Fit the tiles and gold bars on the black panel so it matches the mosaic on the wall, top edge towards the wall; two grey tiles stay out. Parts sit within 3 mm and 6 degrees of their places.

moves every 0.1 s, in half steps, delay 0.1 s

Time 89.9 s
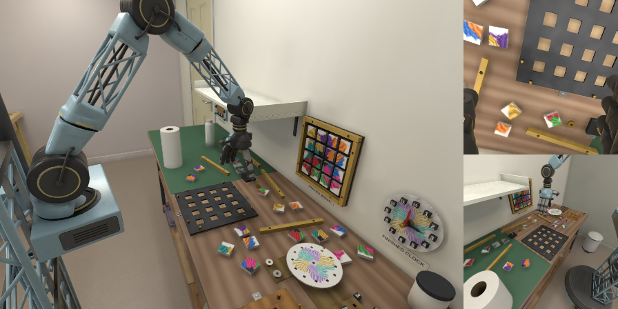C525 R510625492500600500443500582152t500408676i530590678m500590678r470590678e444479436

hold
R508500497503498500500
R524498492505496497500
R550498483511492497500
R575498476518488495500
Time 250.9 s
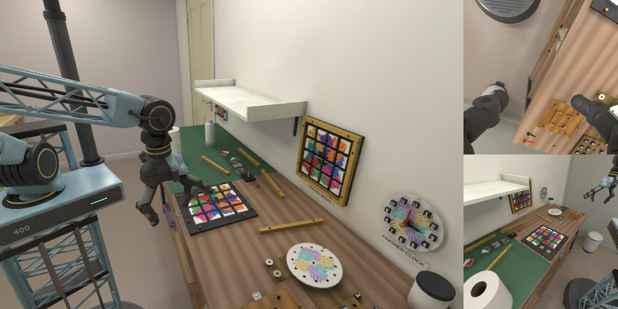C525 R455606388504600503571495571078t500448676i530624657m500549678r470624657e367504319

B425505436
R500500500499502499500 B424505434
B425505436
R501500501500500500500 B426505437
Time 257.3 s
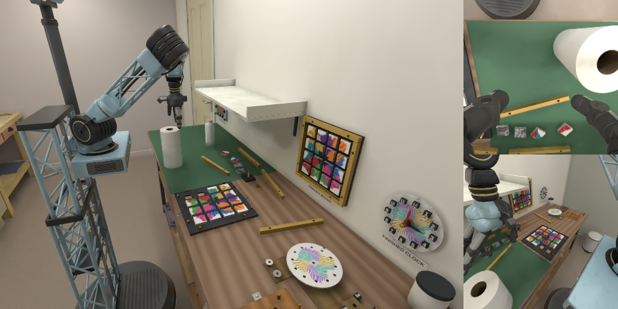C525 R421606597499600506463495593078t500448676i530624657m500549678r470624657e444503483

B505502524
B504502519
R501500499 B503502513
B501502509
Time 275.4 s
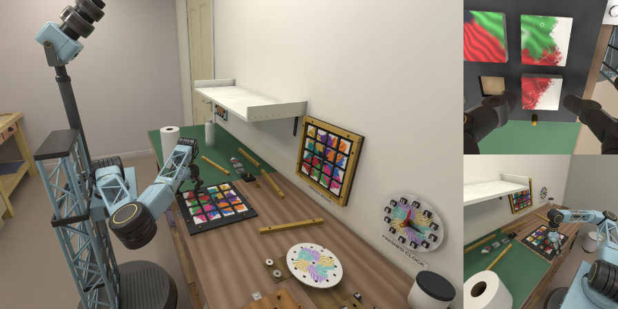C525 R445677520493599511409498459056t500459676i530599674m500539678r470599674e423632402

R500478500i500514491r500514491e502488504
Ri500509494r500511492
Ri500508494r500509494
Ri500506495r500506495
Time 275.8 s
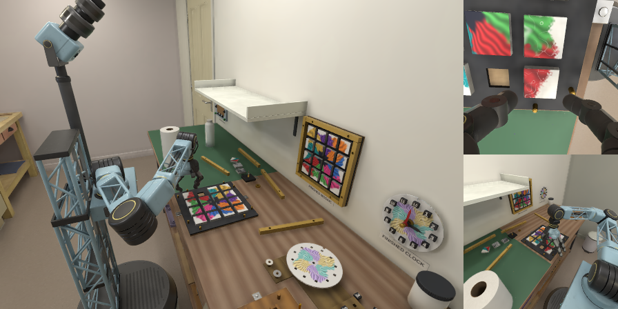C525 R445672520493599511409498459057t500459676i530618662m500539678r470619662e424629403

R502500507t500497500m500504500
R509500516t500493500m500507500
R519502536t500490500m500510500
R532502558499498499500t500488500i500501499m500512500
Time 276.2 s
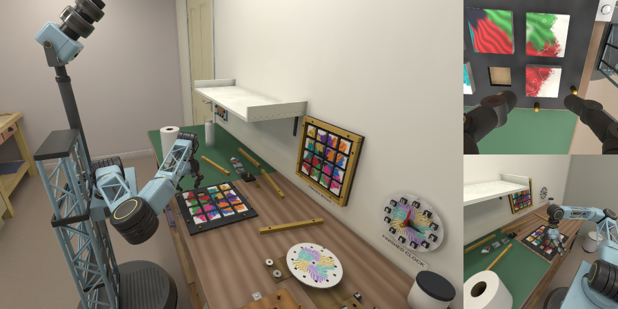C525 R445672522493599511409498459062t500457676i530624658m500542678r470624657e425628404

R543502581e582478576
R551502599497498497500m500505500e594478592
R557504607497496497500e594478602
R559504611498496496500e587482607
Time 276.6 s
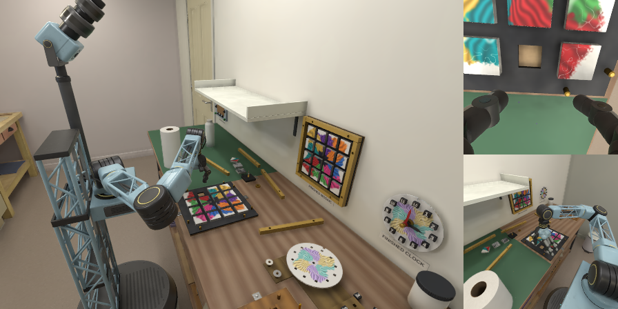C525 R454672537494599509409498458083t500446676i530625657m500552678r470624657e441624419

R561504611498496496500e578482610
R561502611e570486611
R560502613498498496500e563488613
R559504611498496496500e554486613
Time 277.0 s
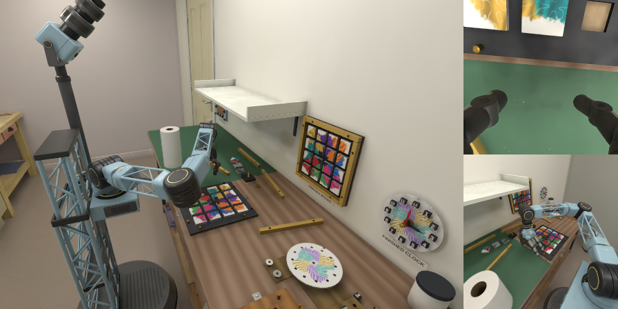C525 R467673561494600506410498456084t500445676i530625657m500553678r470624657e459620442

R559502611498496496500e547488612
R560502610e540492611
R560500610500498494500e535494614
R560500613500496494500e529496615
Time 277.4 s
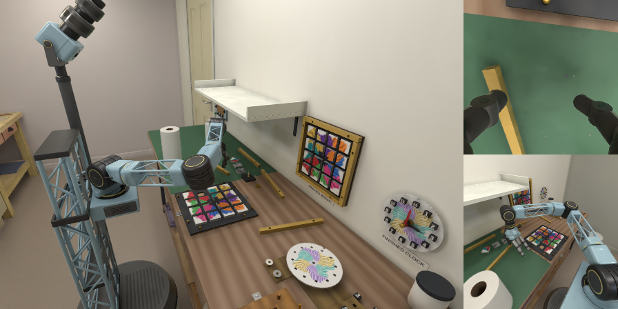C525 R479674584495600504411498454084t500445676i530625657m500553678r470624657e469617467

R560500613498496496500e524498618
R560500610498498496500e518500621
R560500610498498496500e511500620
R561500611500496494500e504498622
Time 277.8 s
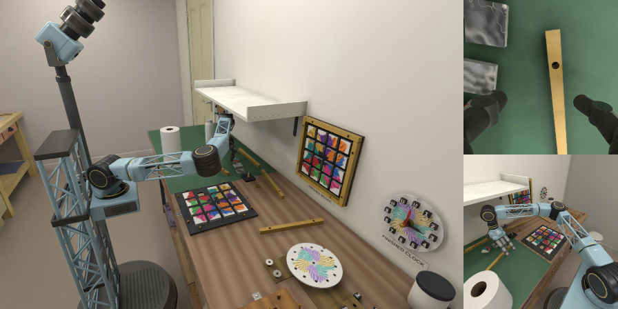C525 R492674608497600502413498452084t500445676i530625657m500553678r470624657e475617493

R557500604500496494500e498500616
R549500589498498496500e493502601
R538504566e493504580
R525510544e496510550
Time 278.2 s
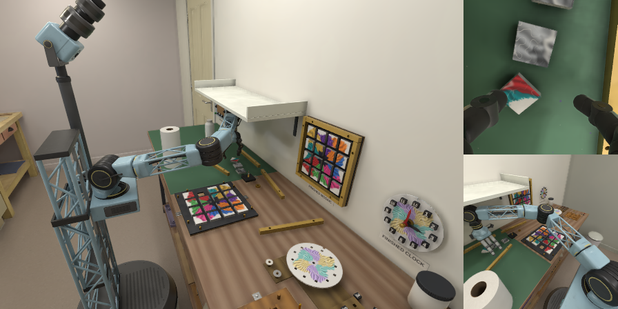C525 R504674629498600500414498449084t500445676i530625657m500553678r470624657e475617518

R516512525501500496500e497508524
hold
R503502500
hold
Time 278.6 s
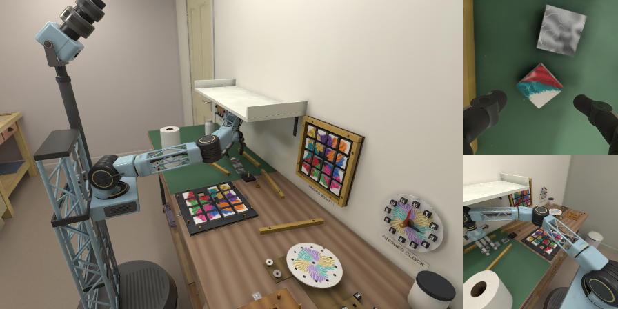C525 R507676636500600500414500449084t500445676i530625657m500553678r470624657e474619526

hold
hold
R501512499
R501524499
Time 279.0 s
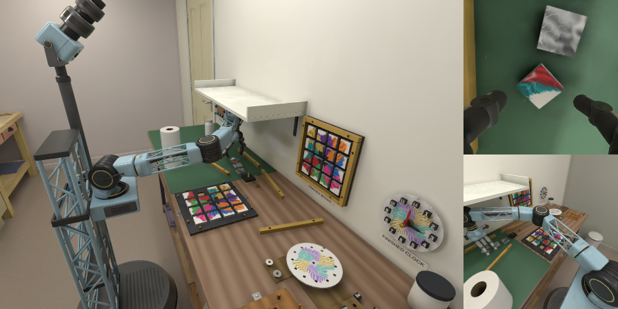C525 R508676636500600500414500449084t500445676i530625657m500553678r470624657e474619526

R501532499
R500532500
R500528500
R500520500e503516500
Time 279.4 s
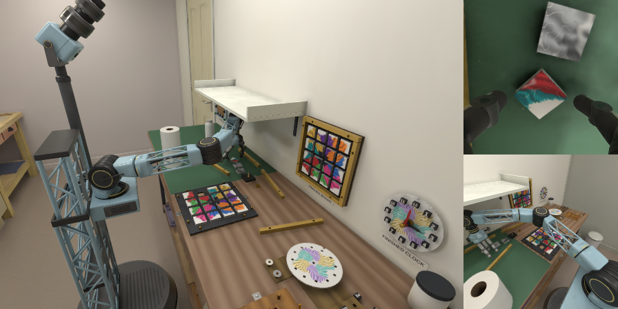C525 R508682636500600500414500450084t500445676i530625657m500553678r470624657e474621525

R500508500
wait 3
Rt500502500m500498500
Rt500505500m500495500
hold
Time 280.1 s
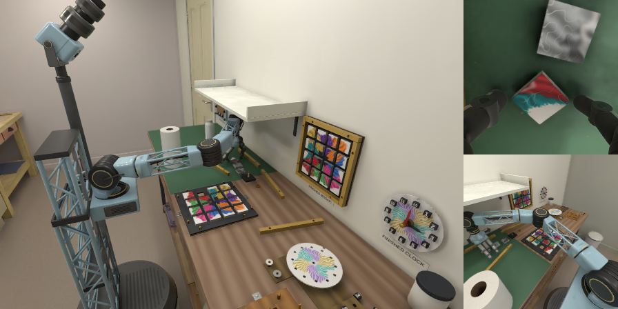C525 R508684636500600500414500449084t500445676i530625657m500553678r470624657e475623525

Rt500505500m500495500
Rt500505500m500495500
Rt500505500m500495500
Rt500501500m500498500
Rt500503500i500497503m500494499r500497503
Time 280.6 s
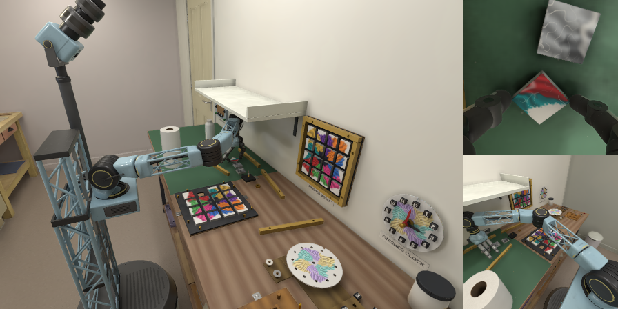C525 R508684636500600500414500449073t500451676i530625657m500547678r470624657e475623525

R500498500t500505500i500493506m500491499r500493506
R500484500i500493506
R500468497t500506499i500492506m500491499r500492506
R494456486500502500500i500492506r500492506
R487456472500506500500i500492506r500492506e501478474
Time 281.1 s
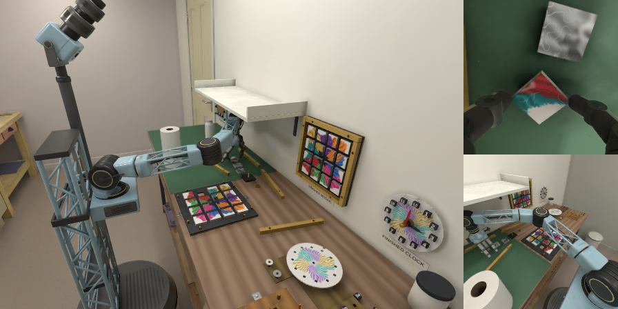C525 R508681636500600500414500449071t500451676i530618663m500546678r470617663e474621525

R479466452500512500500i500492505r500492505e504484447
R471480431500516500500i500492505r500492505e506488422
R461490406500522500500i500492505e504488396
R453496391500526503500t500506500i500492505r500493504e499488381
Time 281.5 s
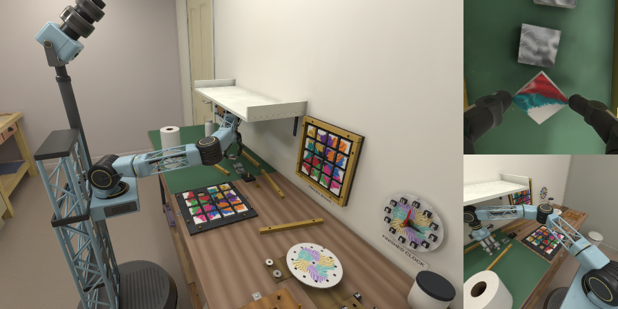C525 R504674626501600500410501456071t500451676i530608670m500546678r470607670e475617514

R451498384500528503500e493490379
R450500382499528501500e486488378
R450500382499528501500r500497501e481490381
R448500384500528503500e474488382
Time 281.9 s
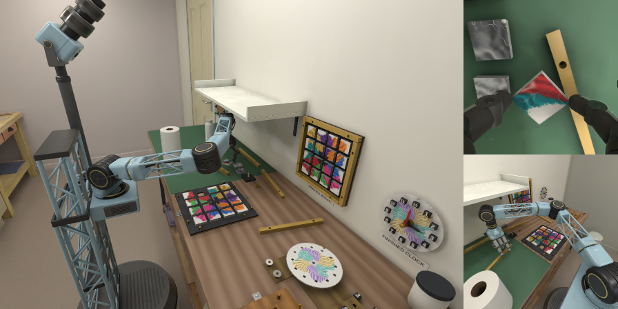C525 R494674603502600501403502475071t500451676i530600674m500546678r470601674e474614488

R448500384499528504500r500497501e467488384
R448500384499526504500e461490387
R451498384499526501500e455492388
R451498384499528501500e448490387
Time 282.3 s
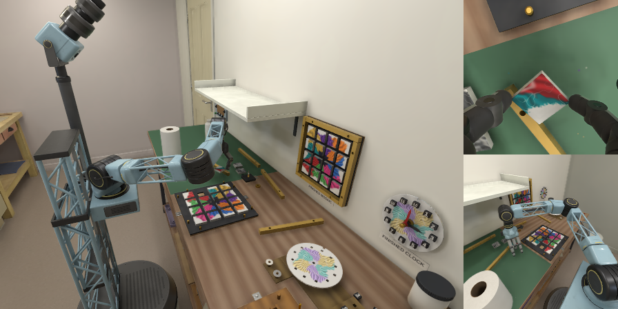C525 R483674578502600501400502495071t500451676i530600674m500546678r470598675e467612463

R448500384499528501500e441492389
R448500384500528503500e433494389
R451500384500528503500e424494389
R451502387499528504500e421496397
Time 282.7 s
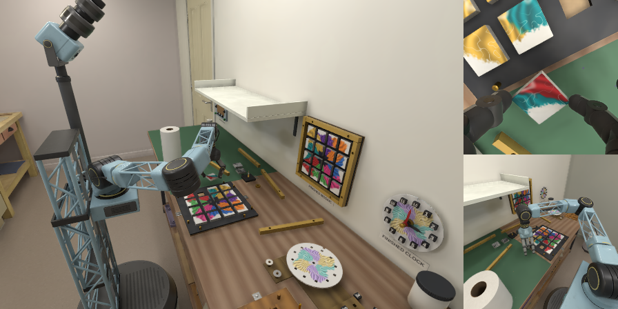C525 R472674554502600501401502515071t500451676i530600674m500546678r470598675e454610439

R456508399497524503500e426500412
R463514416499520501500e433510424
R474520442499514501500
R485522463499510501500
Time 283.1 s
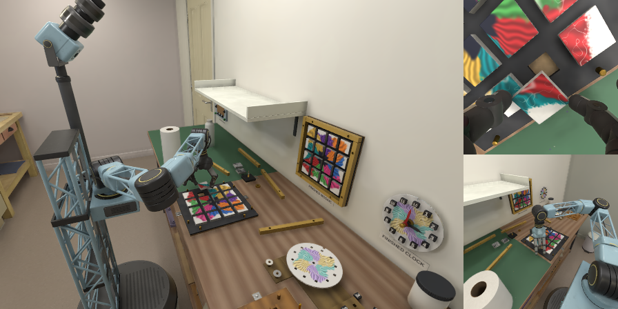C525 R463675533502600501405502532071t500451676i530600674m500546678r470598675e438610419

R493516483
hold
hold
hold
